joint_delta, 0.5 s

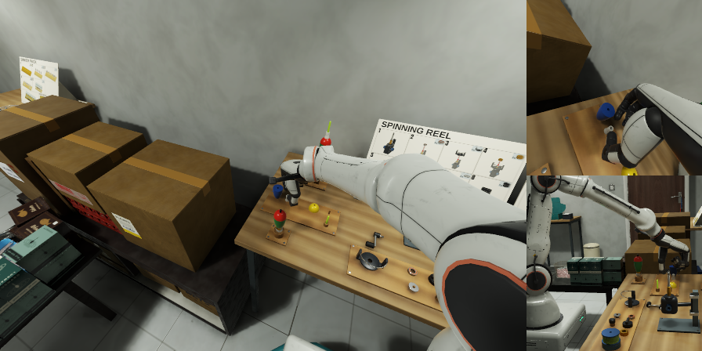R joints -29 6 115 -1 23 -13, 562 315 33, 3 1 -100, 84 54 3, 16, tips 25 40 155, 25 93 157, 9 62 105, -14 57 94, -31 56 85. Torso joints 333. Camera 19 190 607, 70 29 -66, 39 -92 0

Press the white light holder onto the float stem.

R501516513521466496495t500502499i500495499m500500500r500500500l500500500
